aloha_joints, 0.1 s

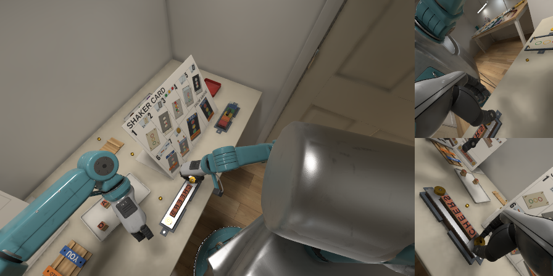R joints 48 16 -63 122 25 -89 35, 393 32 846, -1 -1 -100, 74 67 -1, 10, tips 15 28 124, 15 62 125, 7 45 64. L joints 103 54 -99 115 126 -99 -107, 325 243 943, -5 3 -100, 98 18 -5, 34, tips 15 -22 124, 24 -71 125, 6 -71 125. Torso joints 256. Base. Camera 167 146 1528, 43 -33 -84, -55 -83 4
[1.806, 0.945, -1.727, 2.011, 2.204, -1.721, -1.875, 0.35, 0.015, -0.022, 0.124, 0.024, -0.071, 0.125, 0.006, -0.071, 0.125, 0.830, 0.271, -1.101, 2.124, 0.430, -1.554, 0.603, 0.11, 0.015, 0.028, 0.124, 0.015, 0.062, 0.125, 0.007, 0.045, 0.064, 0.256, 0.000, 0.000, 0.000]

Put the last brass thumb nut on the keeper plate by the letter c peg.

[1.806, 0.945, -1.726, 2.011, 2.205, -1.721, -1.875, 0.35, 0.015, -0.022, 0.124, 0.024, -0.071, 0.125, 0.006, -0.072, 0.125, 0.827, 0.276, -1.100, 2.127, 0.428, -1.549, 0.602, 0.00, 0.015, 0.029, 0.124, 0.015, 0.062, 0.125, 0.007, 0.045, 0.064, 0.256, 0.000, 0.000, 0.000]
